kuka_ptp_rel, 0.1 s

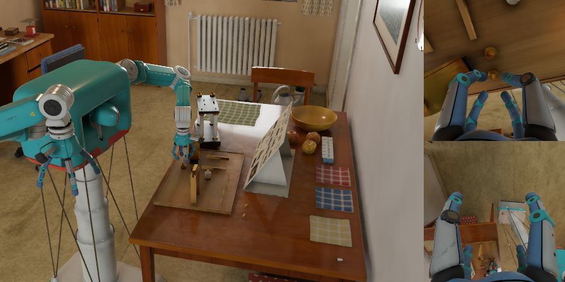R joints 87 101 -59 99 112 -111 -115, 360 -482 1209, -1 0 -100, -76 65 1, 126, tips 0 -73 123, 72 0 123, 0 72 123, -72 0 123. L joints 31 69 -56 130 -119 82 18, 299 307 826, 0 0 -100, 68 -74 -1, 37, tips 0 25 123, 26 0 123, 0 -25 123, -26 0 123. Torso joints 476. Base. Camera 1064 -1227 1847, -33 81 -48, 92 39 2

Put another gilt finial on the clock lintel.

; hold
